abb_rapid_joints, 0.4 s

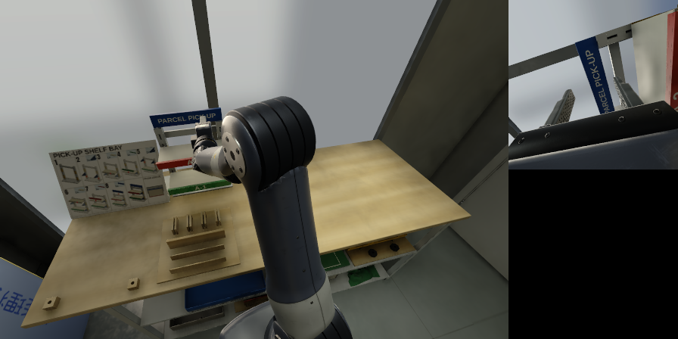R joints -14 31 93 -140 32 58, 691 78 389, 98 -11 -14, -13 2 -99, 68. Torso joints 578. Base. Camera 19 126 783, 70 -25 -67, -33 -94 0
MoveAbsJ [-13.9,31.0,93.1,-140.0,32.2,57.6], vmax, fine, tool0;
g_MoveTo 68.1;
Set_torso [578.4];
Set_base [0.0,0.0,0.0];

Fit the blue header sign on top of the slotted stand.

MoveAbsJ [-14.2,30.3,94.1,-139.6,32.6,57.4], vmax, fine, tool0;
